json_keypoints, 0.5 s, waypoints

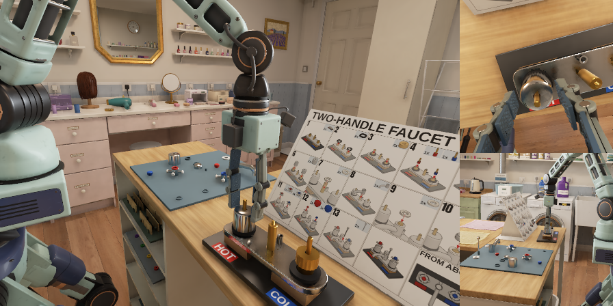R 387 -326 105, 0 0 -100, 9 -100 0, 54. Base. Camera 90 -685 362, 55 77 -31, 82 -57 3
{"arm": {"points": [386.9, -325.9, 224.9, 384.0, -288.8, 104.9, 390.7, -362.9, 104.9]}, "base": [0.0, 0.0, 0.000]}

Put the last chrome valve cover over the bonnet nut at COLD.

{"arm": {"points": [392.1, -287.3, 272.3, 389.0, -248.3, 152.2, 396.0, -326.4, 152.3]}, "base": [0.0, -0.1, 0.000]}
